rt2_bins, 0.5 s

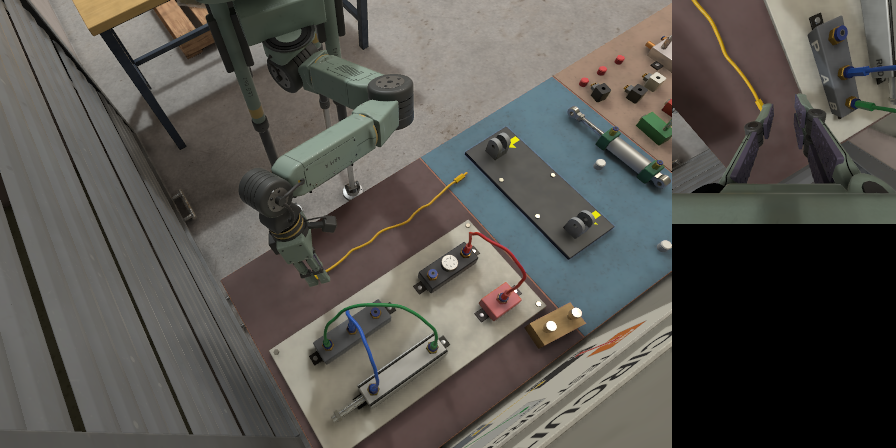R 785 -127 99, 29 14 -95, 95 -20 26, 27. Base. Camera 1121 -121 960, -44 7 -90, 33 94 -9

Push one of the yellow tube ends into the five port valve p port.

0 115 134 113 88 166 172 198 128 128 128
